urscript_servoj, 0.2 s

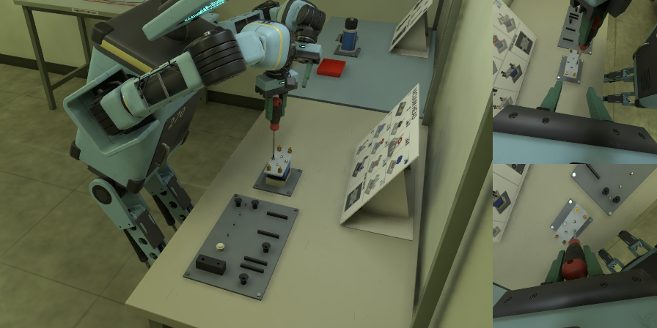R joints 147 6 -104 102 122 -75 124, 375 41 231, -1 1 -100, -60 -80 -1, 33. L joints 116 72 -76 123 126 -71 -39, 388 205 261, 0 -66 -75, -100 0 1, 46. Torso joints 438. Base. Camera 694 -1068 856, -28 77 -57, 94 35 1
servoj([2.5592, 0.1111, -1.8183, 1.7787, 2.1330, -1.3015, 2.1606]) # right
rq_move(179) # right
servoj([2.0243, 1.2574, -1.3189, 2.1432, 2.2012, -1.2380, -0.6800]) # left
rq_move(147) # left
set_torso([0.438])
set_base([0.000, 0.000, 0.0000])

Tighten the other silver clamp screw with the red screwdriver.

servoj([2.6100, 0.0923, -1.8884, 1.7806, 2.1864, -1.2262, 2.5638]) # right
rq_move(254) # right
servoj([2.0238, 1.2568, -1.3191, 2.1416, 2.2013, -1.2381, -0.6813]) # left
set_base([0.000, 0.000, -0.0002])
